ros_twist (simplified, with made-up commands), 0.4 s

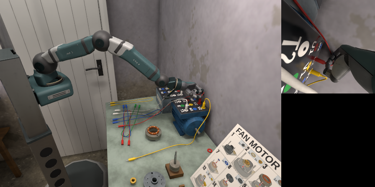R 622 -608 201, 10 -91 -40, 99 7 9, 0, tips 17 39 105, 19 50 107, 7 45 63. Base. Camera -113 -967 657, 56 67 -49, 75 -66 -3

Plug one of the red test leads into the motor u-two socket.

twist: {linear: {x: 0.003, y: -0.001, z: 0.014}, angular: {x: -0.01, y: -0.03, z: 0.00}}
gripper: {position: 0.000}
thumb: {thumb_x: -0.004, thumb_y: -0.029, thumb_z: 0.025}
index: {index_x: -0.006, index_y: 0.024, index_z: 0.025}
middle: {middle_x: 0.000, middle_y: -0.003, middle_z: 0.009}
cmd_vel: {linear: {x: 0.000, y: 0.000}, angular: {z: 0.000}}
